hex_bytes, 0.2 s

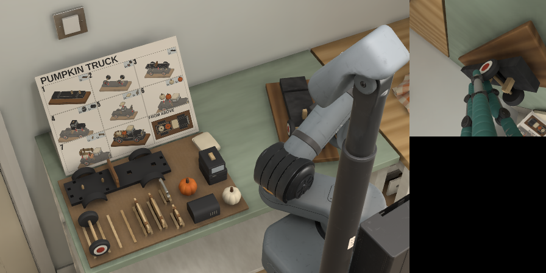R 316 1413 1380, -9 57 81, 7 82 -57, 19. Base. Camera 1519, -2 73 68, 100 2 0

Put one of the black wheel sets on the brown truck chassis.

80182E81A800800800F2D800800800
